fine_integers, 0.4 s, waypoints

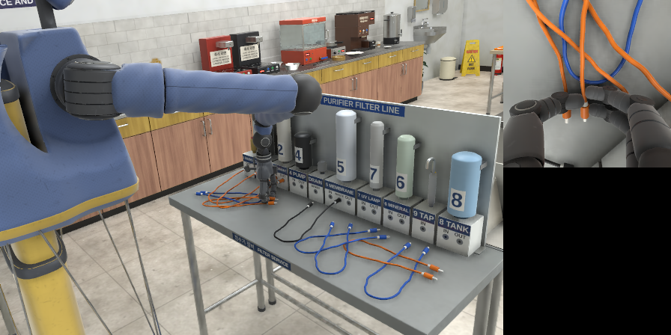R 743 5 5, 2 0 -100, 79 61 2, 2, tips 0 -15 157, 15 5 159, -15 12 160. Camera -225 -1323 788, 52 77 -36, 81 -59 -8
74261,540,523,13763,28070,201,192,0,-1544,15718,1517,548,15920,-1517,1247,15963

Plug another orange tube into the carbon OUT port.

74451,567,4638,12923,26468,-1064,0,0,-1098,15576,1517,57,15721,-1517,738,15766
